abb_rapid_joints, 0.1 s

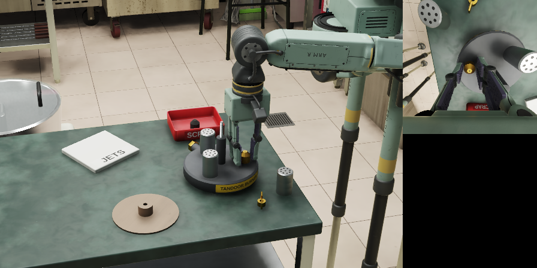R joints -106 112 78 105 66 95 -102, 529 342 56, 0 0 -100, 99 16 0, 29. Torso joints 546. Base. Camera 784 1562 803, -11 -86 -49, -99 13 0
MoveAbsJ [-105.7,112.1,78.1,105.3,65.7,94.7,-102.3], vmax, fine, tool0;
g_MoveTo 29.1;
Set_torso [545.6];
Set_base [0.0,0.0,0.0];

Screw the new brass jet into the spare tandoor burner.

MoveAbsJ [-105.8,112.5,78.4,105.3,65.3,94.4,-104.8], vmax, fine, tool0;
